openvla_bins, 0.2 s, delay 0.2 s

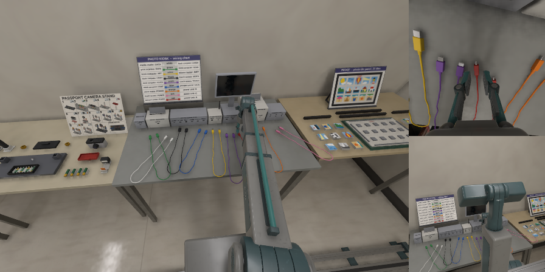R 243 -39 1078, -1 66 75, 95 -23 21, 26. Base. Camera 1659, 0 -68 -73

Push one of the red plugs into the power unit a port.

128 128 128 128 128 128 69 128 128 128
